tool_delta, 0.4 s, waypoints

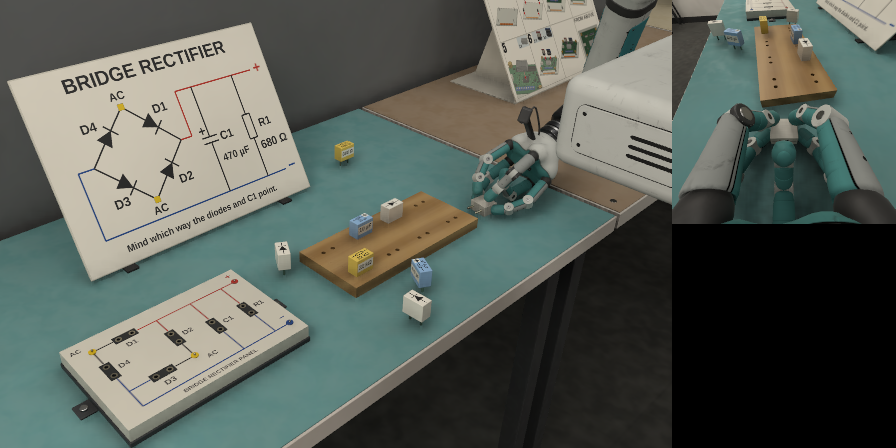R 266 610 1063, -74 47 -48, 0 71 70, 29, tips 0 -22 146, 22 -7 146, 15 19 149, 12 -17 93, -22 -8 149. Camera 632, 0 53 85, 100 -1 0

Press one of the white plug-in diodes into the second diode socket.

R514480496501495499485t500499500i500500500m489492494r500500500l510508494
